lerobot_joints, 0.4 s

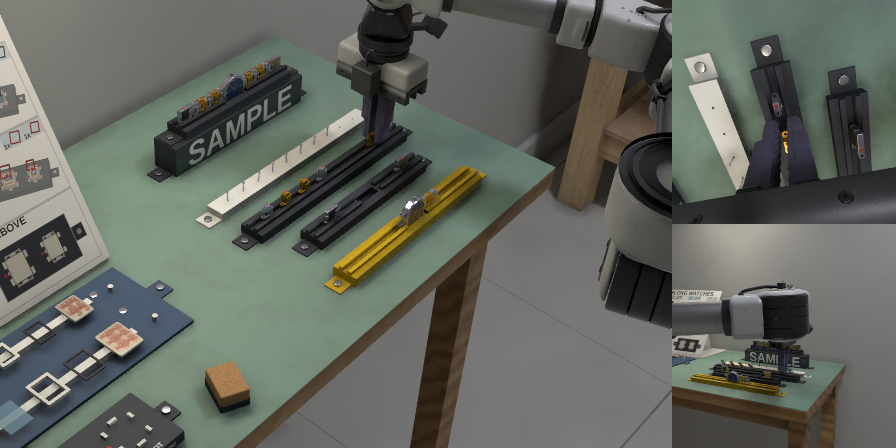R joints 87 94 -85 101 94 -94 -62, 649 -307 856, 0 -1 -100, -97 24 0, 8. Torso joints 546. Camera 227 855 1688, 29 -72 -63, -90 -42 7
{"j1.pos": 87.1, "j2.pos": 93.7, "j3.pos": -85.3, "j4.pos": 100.8, "j5.pos": 93.9, "j6.pos": -94.2, "j7.pos": -62.4, "grip.pos": 7, "t1.pos": 545.6}

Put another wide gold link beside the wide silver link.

{"j1.pos": 87.1, "j2.pos": 94.2, "j3.pos": -84.5, "j4.pos": 100.7, "j5.pos": 94.6, "j6.pos": -94.8, "j7.pos": -62.4, "grip.pos": 0, "t1.pos": 545.7}
